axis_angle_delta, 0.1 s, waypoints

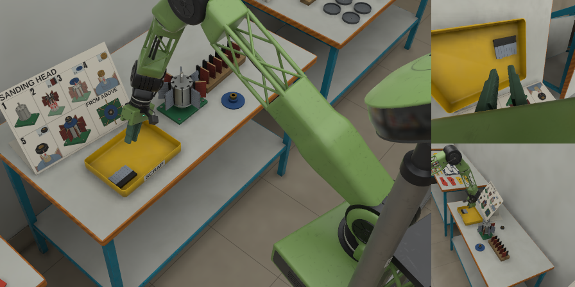R 817 307 115, -16 41 -90, -33 83 44, 20. Base. Camera -320 775 1506, 53 -38 -76, -56 -83 3

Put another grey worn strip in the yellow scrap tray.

position: 1.8 -2.5 1.5; rotation: -0.54 -0.20 0.81 5.2
base: 0.0 0.1 0.0
